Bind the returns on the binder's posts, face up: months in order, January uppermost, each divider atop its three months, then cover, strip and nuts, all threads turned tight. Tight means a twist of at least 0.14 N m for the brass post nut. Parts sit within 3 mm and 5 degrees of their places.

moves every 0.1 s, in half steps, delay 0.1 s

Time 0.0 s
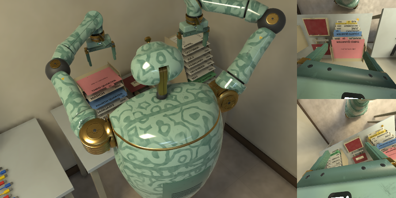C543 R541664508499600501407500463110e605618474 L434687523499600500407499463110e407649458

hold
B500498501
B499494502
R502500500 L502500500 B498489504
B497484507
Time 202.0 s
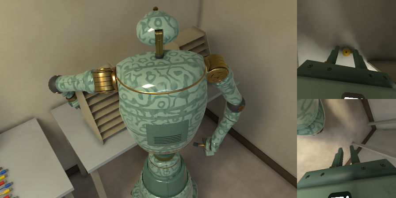C543 R573862520495585553491447584022e602749505 L377811565531594514543500410044e377708509

L500498500502500500460
L500498500502500500460
L500500498500500500467
hold
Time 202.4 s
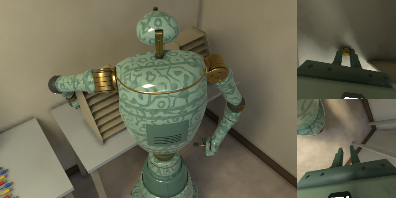C543 R573862520495585553491447584022e602749505 L376810565531594515543500410022e377708509

L500496500
L500482500
L500462500
L500432500
L500404500
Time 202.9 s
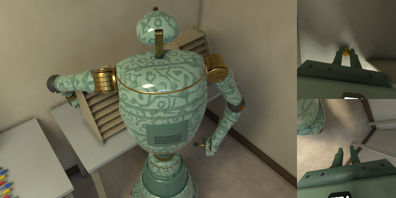C543 R573862520495585553491447584022e602749505 L376807565531594515543500410022e375705507

L500390498
L500386498
L500384500
L500384500
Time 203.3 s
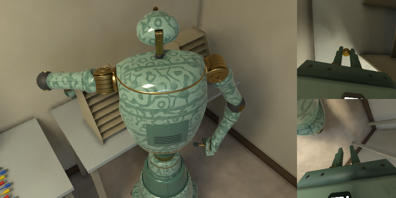C543 R573862520495585553491447584022e602749505 L376786565531594515544501410022e369693498

L502384500
L502384500
L500384500
L500384500
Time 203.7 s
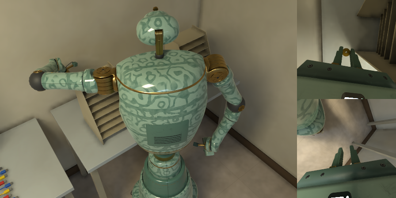C543 R573862520495585553491447584022e602749505 L377765565531594516544501410022e367685489

L500384500
L500386500498502500500
L502386500
L502388500e499480504
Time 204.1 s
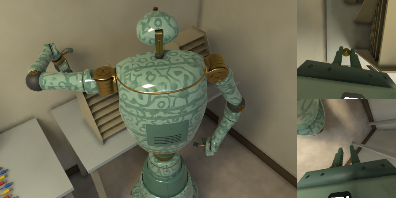C543 R573862520495585553491447584022e602749505 L376738565531594515544500410022e367682485

L502400500e500480508
L500418500e502482512
L500444502e502490512
L502464502e502494510
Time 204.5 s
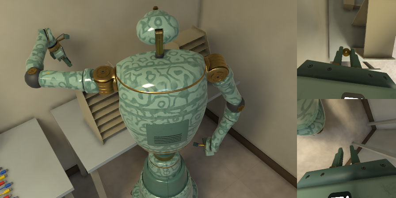C543 R573862520494585553491447584022e601749505 L377719565531594515543500410022e367678486

L502482500e501496504
Le500498502
hold
L500500500
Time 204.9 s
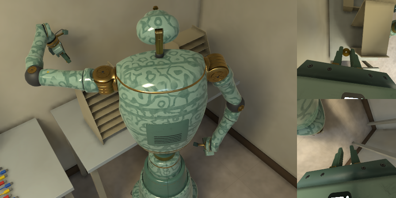C543 R573862520495585553491447584022e601749505 L377713565531594515543500410022e367677487

hold
B500496501
B501490503
B501482506
B502474509
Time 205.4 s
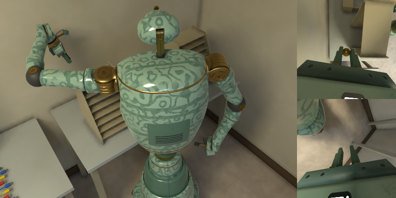C543 R575862521494585553490447584022e603749506 L378713565531594515544500410022e369677487

B503467512
B503461514
B503455515
B504449517
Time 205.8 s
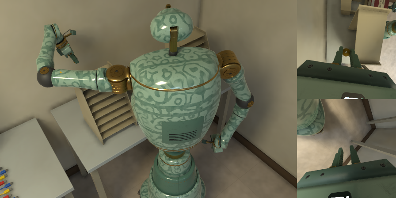C543 R588862526492585552487447584022e615749511 L390713563530594516547500412022e381677485

B505444519
B505441520
B505439521
B505437521
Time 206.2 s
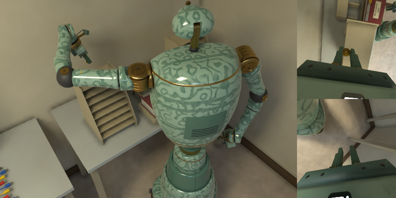C543 R606862534490585552483447583022e635749521 L406713562529594517551500414022e403677483

B505436521
B505436522
B505438521
B505441520
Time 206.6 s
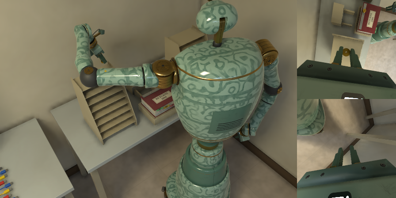C543 R628862545487585551478447582022e658749535 L427713560528594519556500417022e429677482

B505444519
B504448518
B503453516
B503459514
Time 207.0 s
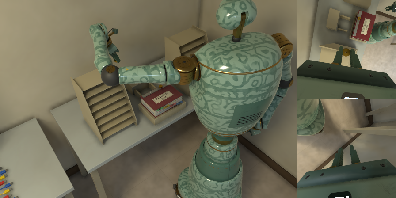C543 R647862556484585550474447581022e678749548 L446713561527594521561500421022e452677482

B503465512
B502472509
B501480507
B501487504
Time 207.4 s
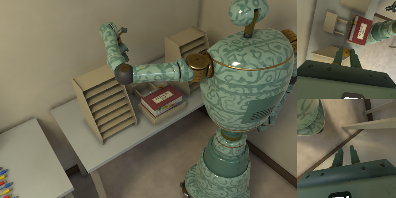C543 R660862565482585550471447580022e690749557 L459713561526594522564500423022e467677483

hold
hold
hold
hold
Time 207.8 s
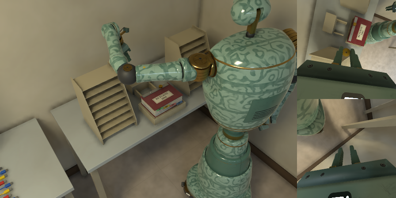C543 R662862566482585550470447579022e692749558 L460713561526594522564500423022e470677484

hold
hold
hold
L500502500
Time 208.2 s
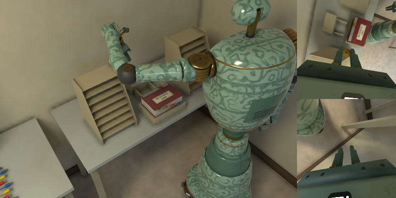C543 R662862566482585550470447579022e692749558 L460713561526594522564500423022e470677484

L506512501500496500500
L515526501500490500500
L525552503500480500500
L534574506500472500500
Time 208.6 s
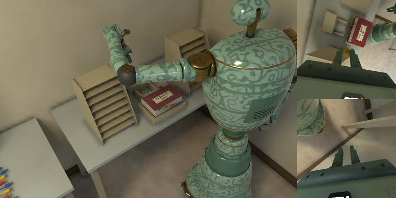C543 R662862566482585550470447579022e692749558 L462717562525594523568500427022e470678482

L540586506500468500500
L542592506502466500500
L544594506502466500500
L544594506502464500500
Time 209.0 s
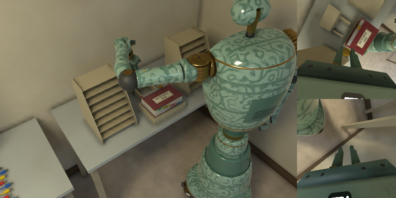C543 R662862566482585550470447579022e692749558 L470735563519594528583500444022e471680477

L544594508500464500500
L544592508500466500500
L542592506500466500500
L540588504502466502500
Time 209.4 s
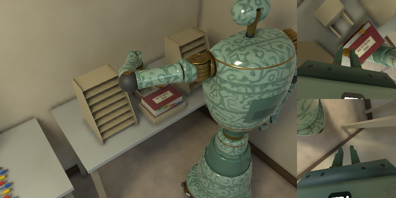C543 R662862566482585550470447579022e692749558 L479755565512594532594500467022e471683478

L535576503502472502500
L529560504500478500500
L521542504500484500500
L513526502500490500500
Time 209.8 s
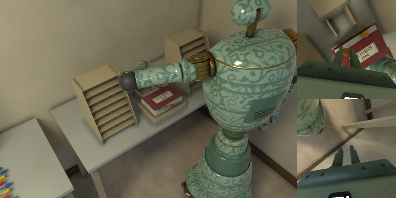C543 R662862566482585550470447579022e692749558 L486770566505594534599500485022e470687483

L506512499
hold
hold
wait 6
L504504507e498498511
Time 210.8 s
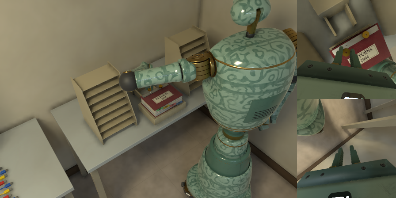C543 R662862566482585550470447579022e692749558 L487772566504594534599500488022e470688485

L505508515e498502523
L504514520e498502531
L503520518e499508527
L502518512
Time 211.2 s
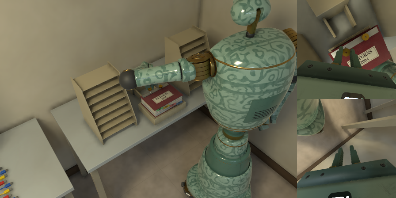C543 R662862566482585550470447579022e692749558 L488774569505594534599500488022e470688489

L503516504
L500512500
L500512500500498500500
L500512500
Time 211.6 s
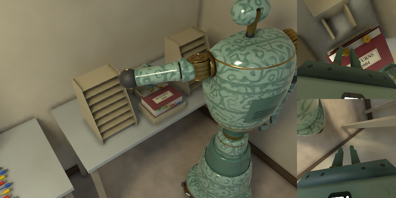C543 R662862566482585550470447579022e692749558 L488778571504594534599500488022e470690492

L500512500
hold
hold
hold
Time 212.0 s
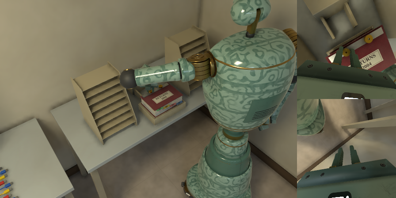C543 R662862566482585550470447579022e692749558 L488780571504594534599500489022e470691493

L500500500500500500512
hold
hold
hold
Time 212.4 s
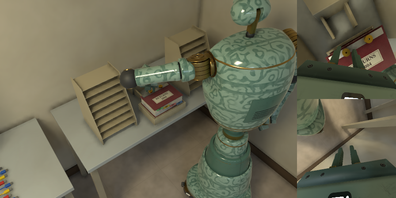C543 R662862566482585550470447579022e692749558 L488780571504594534599500489034e470691493

L502498498498500500500
L502500498494500501500
L500500498490500502500
L500502498486500503500
L500502498484500503500
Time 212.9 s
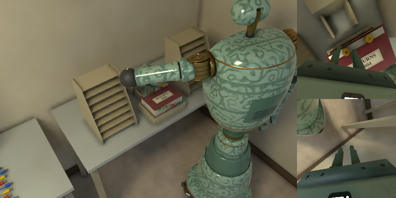C543 R662862566482585550470447579022e692749558 L488780570503596529599500489034e470691494

L500502498484500501500
L500500498484500501500
L500502498484500503500
L500502498484500503500
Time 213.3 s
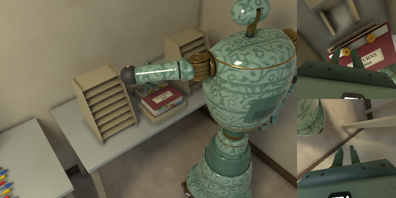C543 R662862566482585550470447579022e692749558 L488781570502598518599500489034e470691499

L500500498484502503500
L499500496484500501500
L501500496484500501500
L502500498486500503500
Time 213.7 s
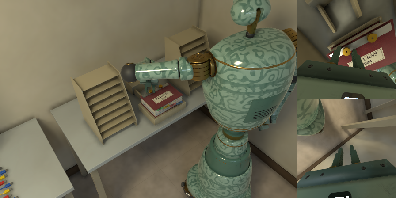C543 R662862566482585550470447579022e692749558 L487781569501600507599500489034e470691504

L500500498490500502500
L500500498494500501500
hold
hold
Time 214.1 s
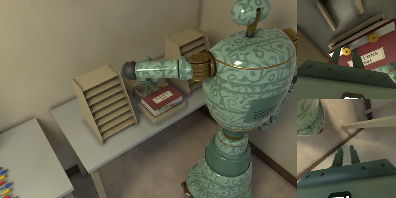C543 R662862566482585550470447579022e692749558 L488781569500600500599500489034e471691508

hold
L500500500500458500500
L500500500500414500500
L500500500498394500500e500504498
L500498500498394500500
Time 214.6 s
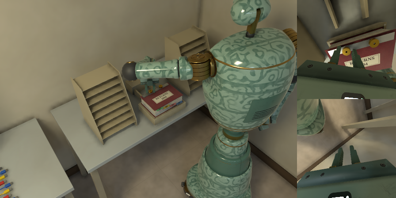C543 R662862566482585550470447579022e692749558 L488781569500600500598500518034e471692508

L500498500500394500500
L500500498500394500500
L500500498500394500500
L500500500498394500500
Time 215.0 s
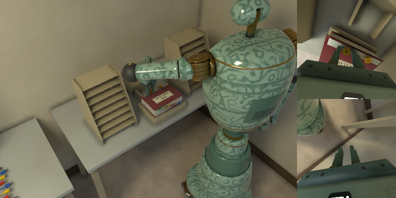C543 R662862566482585550470447579022e693749559 L487781569500600500558500581034e471694507

L502500500498394500500
L502500502500394502500e502506498
L500498500500394502500
L502498500500394500500
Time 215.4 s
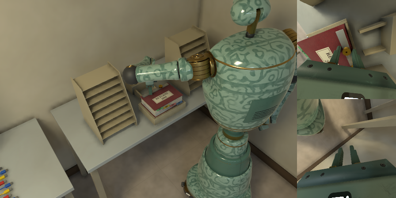C543 R662862566482585550470447579022e692749558 L487781569500600500485500599034e471696506

L500500500500392500500
L500500500500400500500
L500500498498436500500
hold
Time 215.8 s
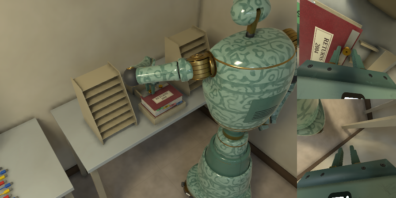C543 R662862566482585550470447579022e692749558 L488781569500600500421500561034e471698505

hold
hold
L500498500502546500485
L500498500502592498500e497486507
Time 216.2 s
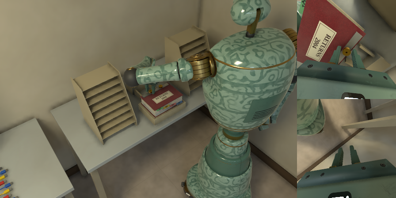C543 R662862566482585550470447579022e692749558 L487781569500600500415500553034e472698505

L500500500500612500500
L502500500500614500500
L502500500502616500500
L502500500502614500500
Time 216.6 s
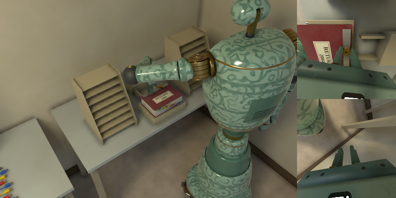C543 R662862566482585550470447579022e692749558 L487781569500600500472500596023e471696506

L502500500500614500500
L502500500500614500500e499488506
L502500498500614500500
L502500498500614500500
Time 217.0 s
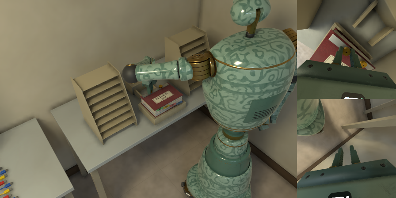C543 R662862566482585550470447579022e692749558 L487781569500600500552500586023e471694507

L502500498500614498500
L502500498500614498500e499486506
L502498498500614498500
L500498498502614500500
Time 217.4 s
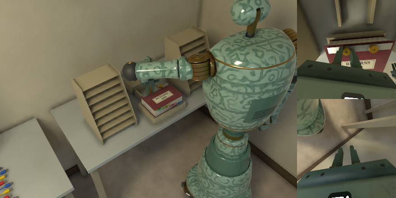C543 R662862566482585550470447579022e692749558 L488781569500600500598500520023e471692508

L500498498502614500500
L500498498500614500500
L500498498500614500500e500484510
L500498498500612500500
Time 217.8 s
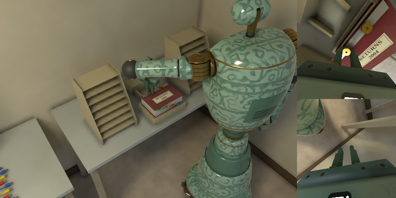C543 R662862566482585550470447579022e692749558 L488781569500600500581500441023e471690509

L500498498500612500500
L498498498500614500500
L498498498500614500500
L498498498500614500500
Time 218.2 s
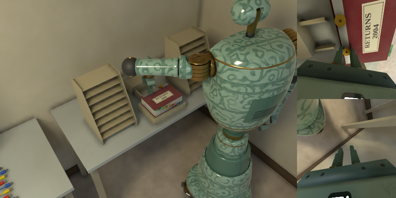C543 R662862566482585550470447579022e692749558 L488781569500600500512500401023e471687511

L498498498500614500500
L498498500500614500500
L498498500500614500500
L498498500500606500500
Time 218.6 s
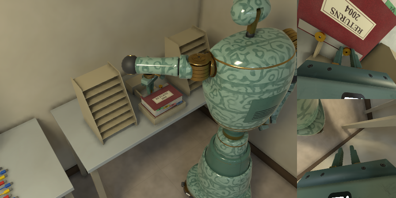C543 R662862566482585550470447579022e692749558 L488781569500600500435500424023e471685512

L498498500500568500500
L498498500500526500500
hold
hold
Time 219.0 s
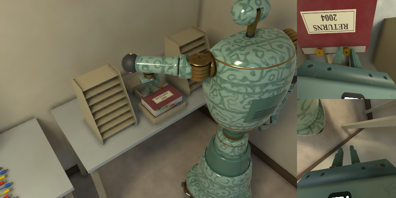C543 R662862566482585550470447579022e692749558 L488781569500600500406500466023e471684513

L500498500500454500511
L500498500500408500500
L500498500500386500500
L500500500500384502500
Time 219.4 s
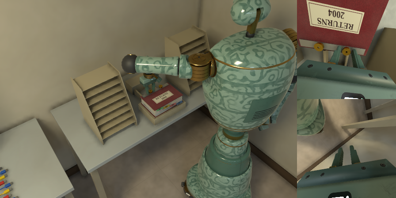C543 R662862566482585550470447579022e692749558 L488781569500600500421500438034e471685512

L500500500500386502500
L500500500500386500500
L500498500500386500500
L500500498500386500500
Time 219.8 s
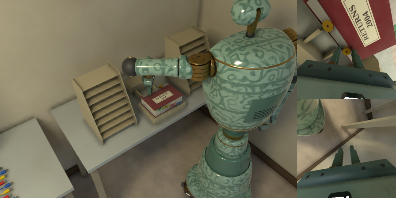C543 R662862566482585550470447579022e692749558 L488781569500600500493500400034e471688511

L502500500500386500500
L502498500500386500500
L500498500500386500500
L500500500500386500500
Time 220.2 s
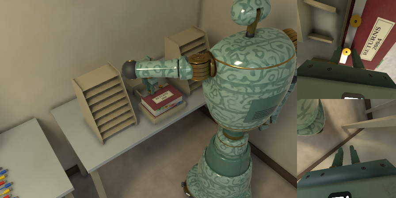C543 R662862566482585550470447579022e692749558 L488781569500600500569500427034e471691509

L500500500498386502500e500504498
L500500500498386502500
L502500500500386500500
L500500498500386500500
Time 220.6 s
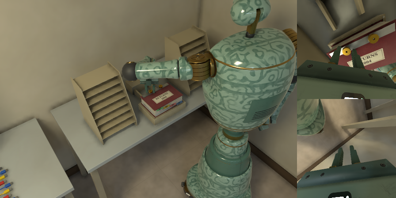C543 R662862566482585550470447579022e692749558 L487781569500600500600500491034e471692508

L500498498500386500500
L500498500500386500500
L502500500498386500500
L500500500498386500500
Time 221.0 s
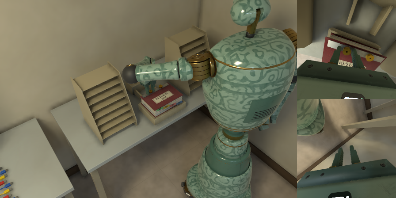C543 R662862566482585550470447579022e693749559 L487781569500600500574500567034e471695506

L500500500498386500500e502506498
L500500500500386502500
L502500500500386502500
L502500500500386500500
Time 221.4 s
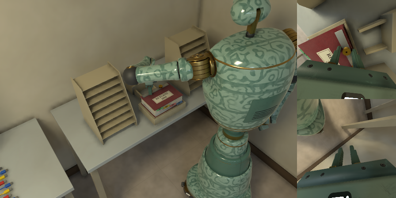C543 R662862566482585550470447579022e692749558 L487781569500600500490500600034e471697505

L500498500498386500500
L500500500498394500500
L502500500500432500500
hold
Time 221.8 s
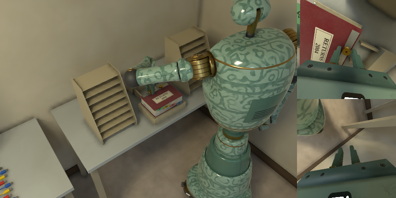C543 R662862566482585550470447579022e692749558 L487781569500600500427500568034e472700504

hold
hold
L500500500500546500486e497488505
L500500498500592500500
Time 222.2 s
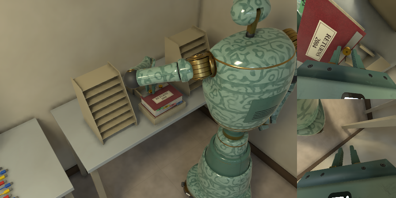C543 R662862566482585550470447579022e692749558 L488781569500600500415500552034e472700504

L500498500500614500500
L500498498500614500500
L500498500500614500500
L500498500500614498495
